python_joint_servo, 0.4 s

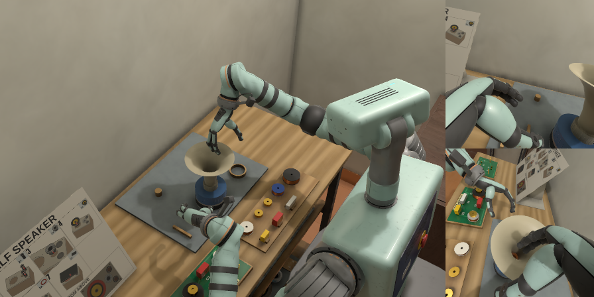R joints 70 30 -20 80 130 -140 50, 517 -106 239, -39 -8 -92, 46 85 -27, 66, tips 12 0 105, 18 78 106, 3 80 105. L joints 27 31 -32 127 26 -82 131, 499 75 138, 42 -70 -57, -86 -52 1, 58, tips 12 -4 105, 18 -75 106, 4 -74 105. Torso joints 239. Base. Camera -82 745 1236, 42 -58 -70, -81 -58 -1
right.servo_j([1.220, 0.527, -0.351, 1.405, 2.272, -2.439, 0.877])
right.gripper.move(0.066)
right.move_thumb(0.012, 0.000, 0.105)
right.move_index(0.018, 0.078, 0.106)
right.move_middle(0.003, 0.080, 0.105)
left.servo_j([0.478, 0.544, -0.567, 2.212, 0.458, -1.437, 2.279])
left.gripper.move(0.058)
left.move_thumb(0.012, -0.004, 0.105)
left.move_index(0.018, -0.075, 0.106)
left.move_middle(0.004, -0.074, 0.105)
torso.move(0.239)
base.move(0.000, 0.000, 0.000)

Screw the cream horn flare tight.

right.servo_j([1.460, 0.443, -0.636, 1.148, 2.278, -2.476, 0.035])
right.move_thumb(0.013, 0.001, 0.105)
right.move_index(0.018, 0.079, 0.106)
right.move_middle(0.003, 0.079, 0.105)
left.servo_j([0.478, 0.544, -0.566, 2.214, 0.461, -1.439, 2.279])
left.move_thumb(0.012, -0.003, 0.105)
left.move_middle(0.004, -0.075, 0.105)
